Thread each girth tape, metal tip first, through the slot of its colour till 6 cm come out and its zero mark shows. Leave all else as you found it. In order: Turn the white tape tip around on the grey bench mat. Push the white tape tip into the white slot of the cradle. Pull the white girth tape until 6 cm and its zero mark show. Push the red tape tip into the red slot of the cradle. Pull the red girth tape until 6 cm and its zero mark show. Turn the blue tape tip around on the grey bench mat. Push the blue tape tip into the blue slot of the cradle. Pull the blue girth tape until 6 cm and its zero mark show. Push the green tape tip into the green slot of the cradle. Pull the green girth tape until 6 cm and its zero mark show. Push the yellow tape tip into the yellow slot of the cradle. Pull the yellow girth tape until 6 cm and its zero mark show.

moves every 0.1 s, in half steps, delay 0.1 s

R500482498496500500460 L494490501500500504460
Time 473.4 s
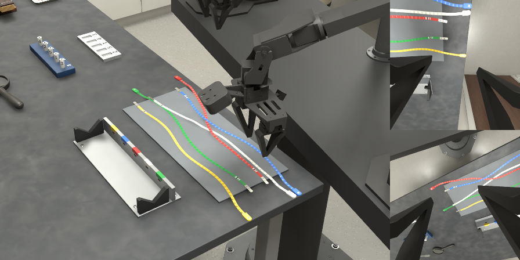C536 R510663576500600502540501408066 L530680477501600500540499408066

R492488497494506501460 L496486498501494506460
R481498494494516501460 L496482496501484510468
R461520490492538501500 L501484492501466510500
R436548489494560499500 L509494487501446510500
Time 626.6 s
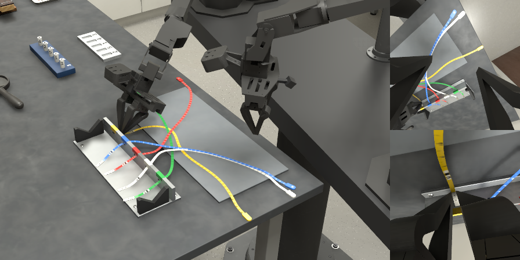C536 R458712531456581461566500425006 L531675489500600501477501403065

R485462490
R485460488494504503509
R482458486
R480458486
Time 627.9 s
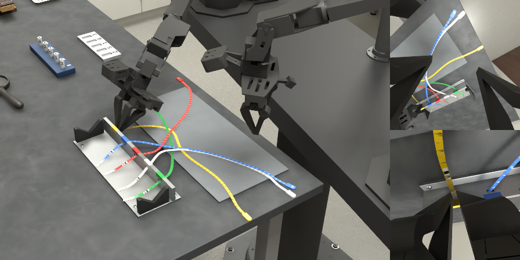C536 R456709530455580461565500424006 L531675489500600501477501403065

hold
hold
R497466490492500503518
hold
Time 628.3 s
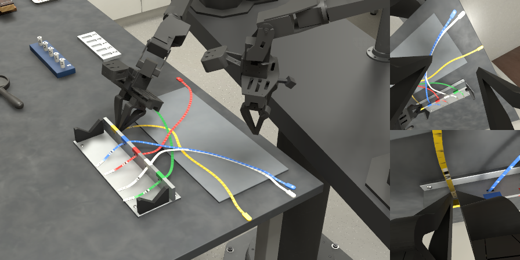C536 R457709529455580461565500424022 L531675489500600501477501403065

hold
R491464493494500503500
hold
hold
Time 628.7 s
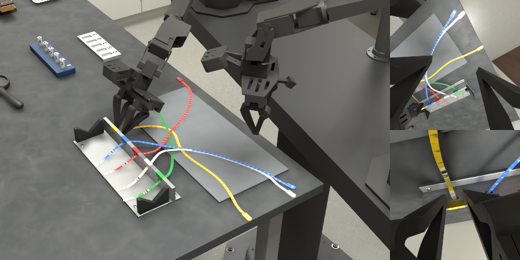C536 R457709529455580461565500424024 L531675489500600501477501403065

hold
hold
R493462491
hold
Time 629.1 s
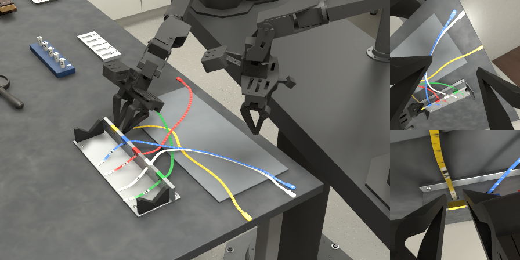C536 R457709530455580461565500424024 L531675489500600501477501403065

hold
hold
hold
hold
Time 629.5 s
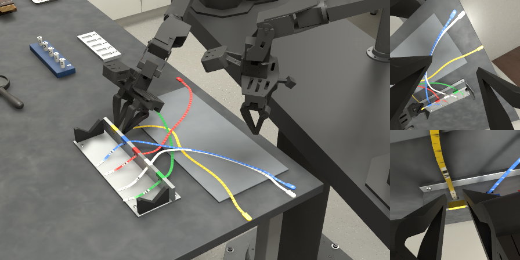C536 R457709530455580461565500424024 L531675489500600501477501403065

R497456492490500503500
R502452496488498503500
R510454503
R517446504486496503500
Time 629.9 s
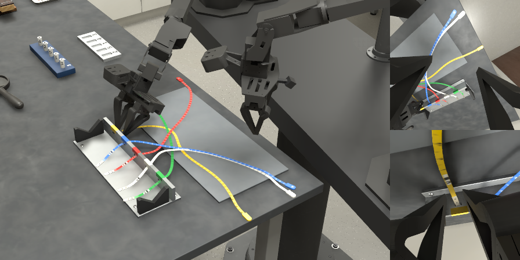C536 R457712531455581461566500424024 L531675489500600501477501403065

R521448504
R522452502
R518450496
hold
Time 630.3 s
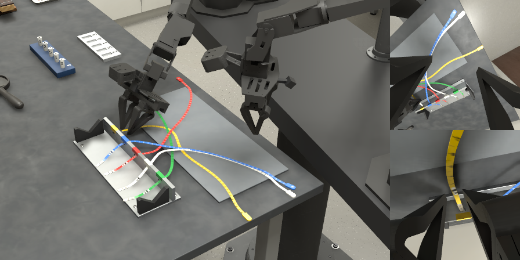C536 R460713534456580460566499425024 L531675489500600501477501403065

hold
hold
R498440484
hold
hold
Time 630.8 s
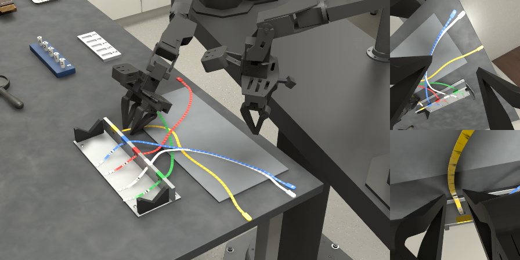C536 R461714534456580460566500425024 L531675489500600501477501403065

hold
hold
hold
hold
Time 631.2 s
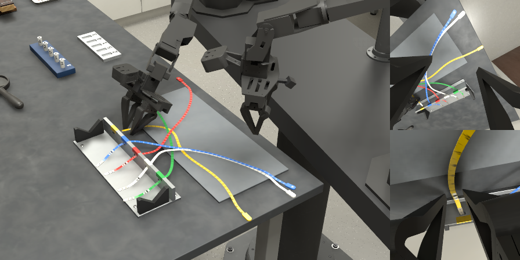C536 R461714535456580460566500425024 L531675489500600501477501403065

hold
hold
hold
hold
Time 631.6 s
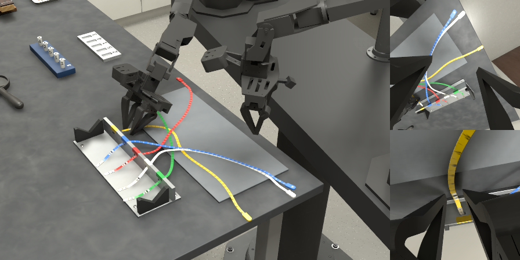C536 R461714535456580460566500425024 L531675489500600501477501403065

hold
R498438484488500503476
hold
hold
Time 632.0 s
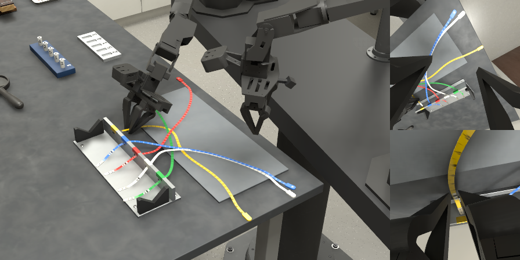C536 R461714535456580460566499425000 L531675489500600501477501403065

hold
R500438484490498503500
R502436484492500501500
R504434485
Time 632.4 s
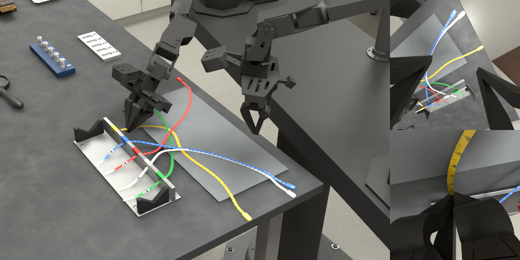C536 R461714535456580460566499425000 L531675489500600501477501403065

hold
R500438480
R491452475490498503500
R483460470
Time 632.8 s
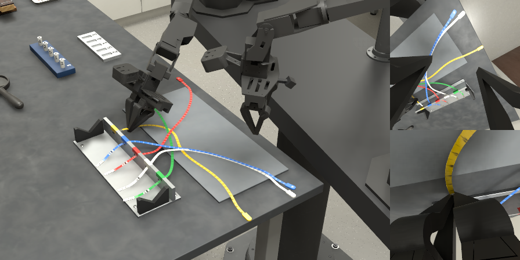C536 R462713535456581461566500425000 L531675489500600501477501403065

R470466465492500503500
R463480470496502502500
R463478476
R470472479
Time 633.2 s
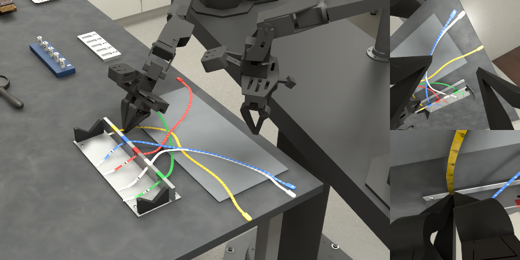C536 R458712531456580460567500425000 L531675489500600501477501403065

hold
R491474487494500501524
hold
hold
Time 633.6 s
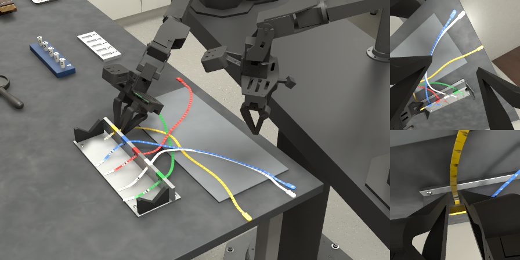C536 R457711530456580460566499425024 L531675489500600501477501403065

hold
hold
hold
hold
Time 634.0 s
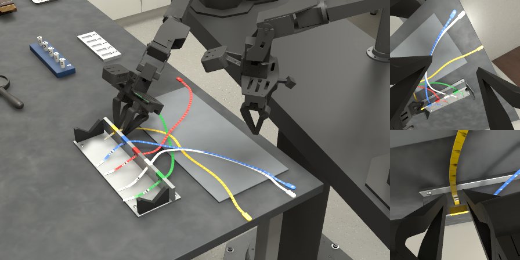C536 R457711530456580460566499425024 L531675489500600501477501403065

hold
hold
hold
hold
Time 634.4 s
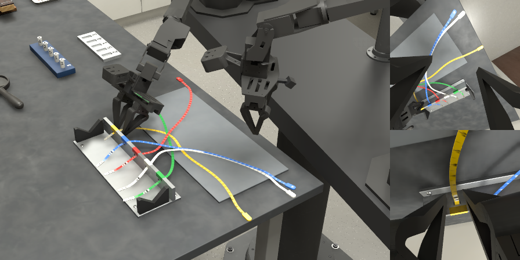C536 R457712530456580460566499425024 L531675489500600501477501403065

hold
hold
hold
hold
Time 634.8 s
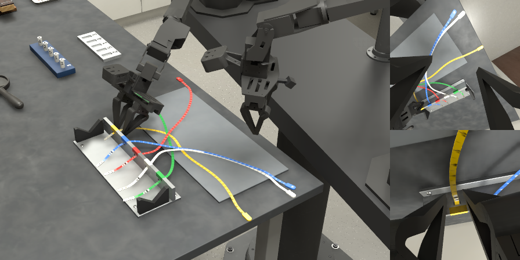C536 R457712530456580460566499425024 L531675489500600501477501403065

hold
hold
hold
hold
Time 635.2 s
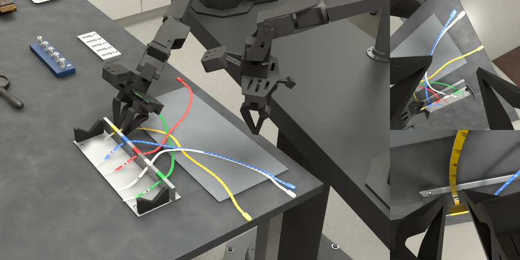C536 R457712530456580460566499425024 L531675489500600501477501403065

hold
hold
hold
R502456496492500503500
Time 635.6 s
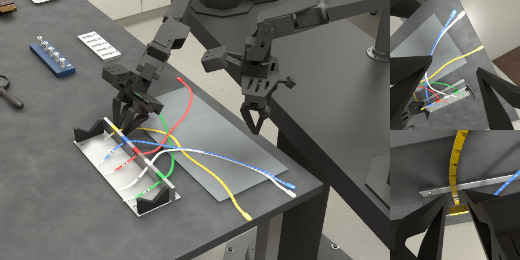C536 R457712530456580460566499425024 L531675489500600501477501403065

R510440499490500503500
R519434504488500503500
R524424499488498503476
R521430494
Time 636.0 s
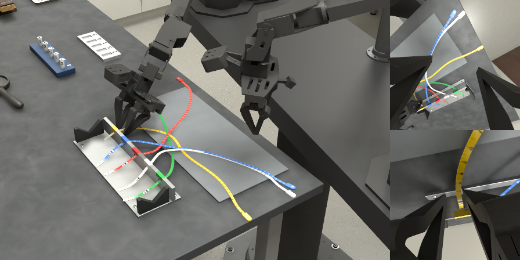C536 R458712532456580460566499424018 L531675489500600501477501403065

hold
R505440487
hold
R499440488
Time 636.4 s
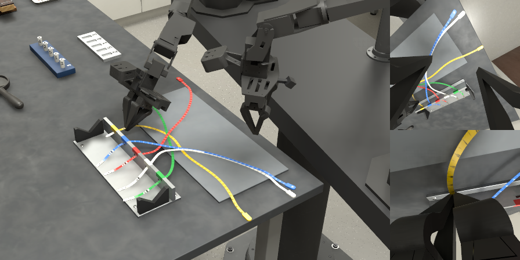C536 R460711533456581460566499425000 L531675489500600501477501403065

R501442490
hold
R499444486
R494458483492500503500
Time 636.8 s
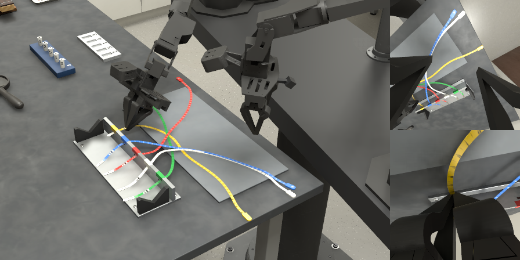C536 R461712534456581460566499425000 L531675489500600501477501403065

R486470481494500503500
R477474474
R469484475
R467480477
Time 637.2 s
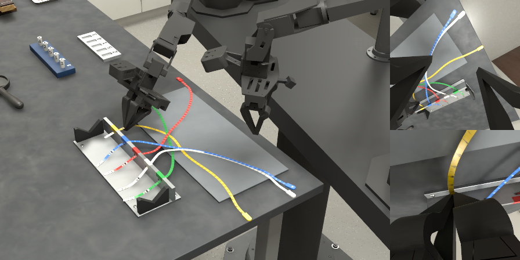C536 R459711531456580460567499426000 L531675489500600501477501403065

R472474479
hold
R491476487496502502524
hold
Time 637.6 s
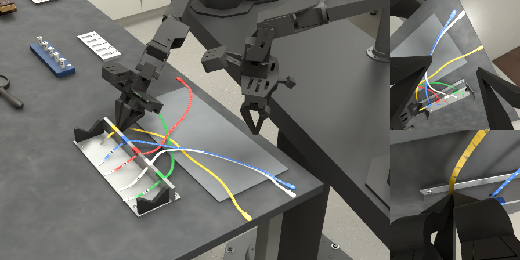C536 R456711529456580460566499425017 L531675489500600501477501403065

R491476493
hold
hold
hold
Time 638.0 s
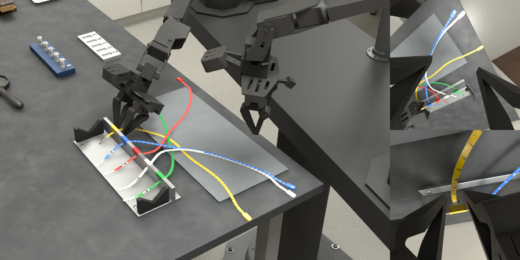C536 R457711529456580461566500425024 L531675489500600501477501403065

hold
hold
hold
hold
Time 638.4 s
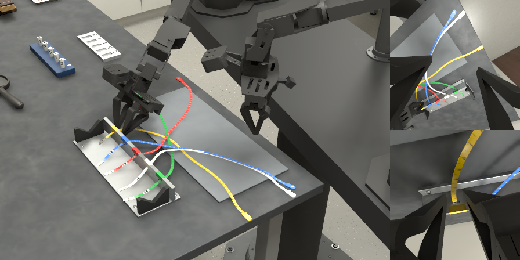C536 R457711529456580461566500425024 L531675489500600501477501403065

R501458494492504503500
R510444497488508503500
R520442502488518503500
R526430499488522503476
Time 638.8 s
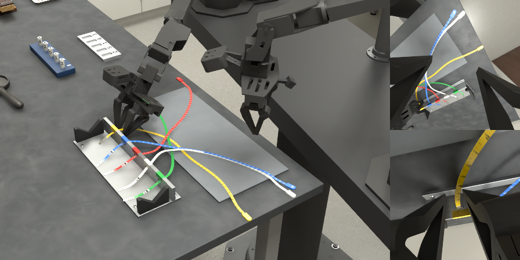C536 R458712532453580463560499420024 L531675489500600501477501403065

R525428493488518503500
hold
hold
R495438490492498503500
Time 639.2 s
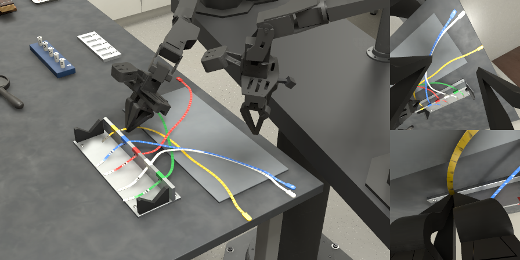C536 R461712532451580466556499417000 L531675489500600501477501403065

R493440493490484503500
R493442495490472503500
R491440493488474503500
R487442491
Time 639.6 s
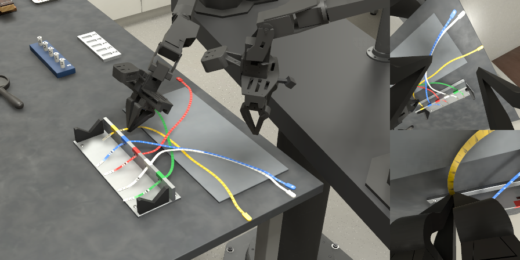C536 R461712533455581461565500424000 L531675489500600501477501403065

R485458488492496503500
R484472484494498503500
R477472474494500503500
R471478473
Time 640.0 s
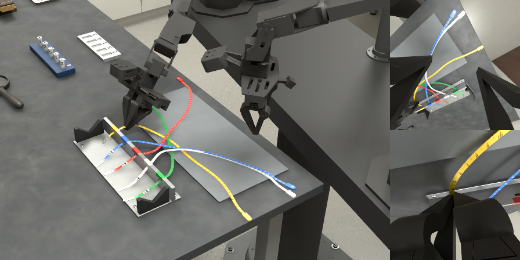C536 R460711532456580459567499426000 L531675489500600501477501403065

R469478475
R472474481496502500500
R480474486
R487476489496502500524
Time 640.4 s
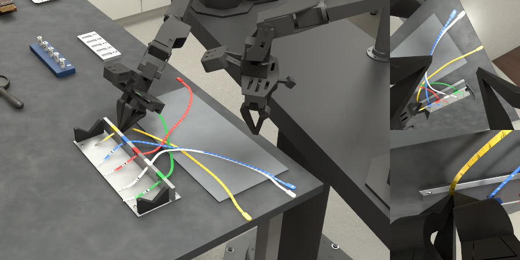C536 R457711530456580460567500425000 L531675489500600501477501403065

hold
hold
R489476493
hold
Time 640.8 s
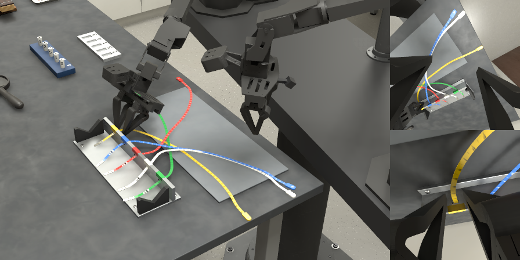C536 R457711529456581460566499425024 L531675489500600501477501403065

hold
hold
R495458494492500503500
R501442494488502503500
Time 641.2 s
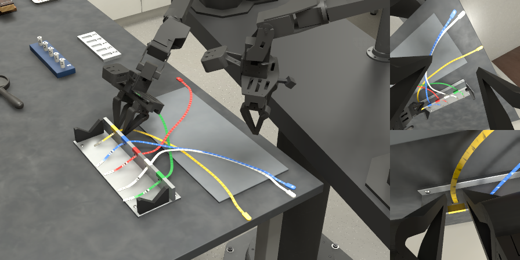C536 R457711529456581461566499425024 L531675489500600501477501403065

R510440501488512503500
R516430500488522503500
R522448500490528503500
R526472499496528502476
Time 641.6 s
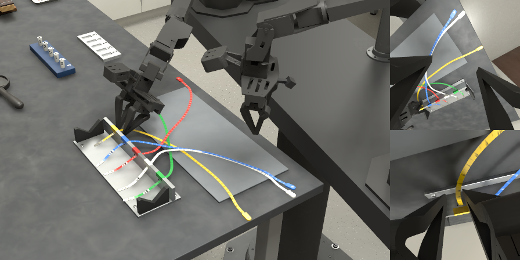C536 R458711532453581465558498418024 L531675489500600501477501403065

R518476496
R507480493496510504500
hold
R495474492494498503500
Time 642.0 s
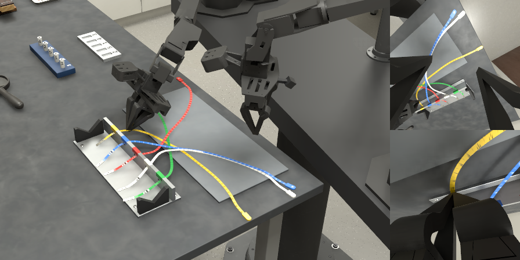C536 R461711532449580469551499414000 L531675489500600501477501403065

R495462492494478503500
R497450494492460503500
R493432493488462503500
R487424489
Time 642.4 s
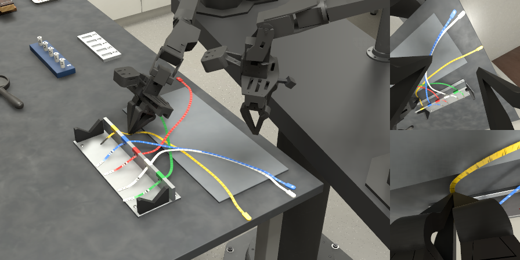C536 R462713533455581463564500423000 L531675489500600501477501403065

R483448488488492503500
R482470484494498503500
R475472476
R469474471
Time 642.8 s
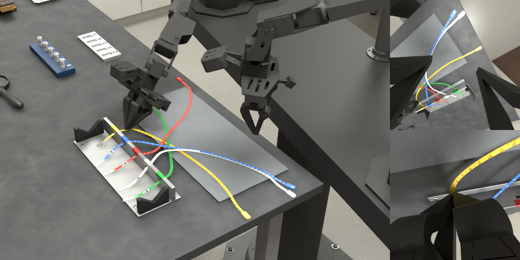C536 R460711532456580459567499426000 L531675489500600501477501403065

R467478475
R472474479
hold
R489474489496502500524
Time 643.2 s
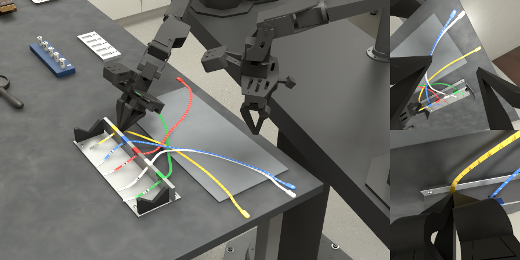C536 R456711530456580460567500425000 L531675489500600501477501403065

R493476491
hold
hold
hold
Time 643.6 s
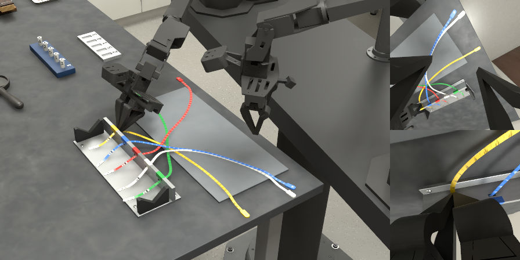C536 R456711530456581460566499425000 L531675489500600501477501403065

hold
hold
hold
hold
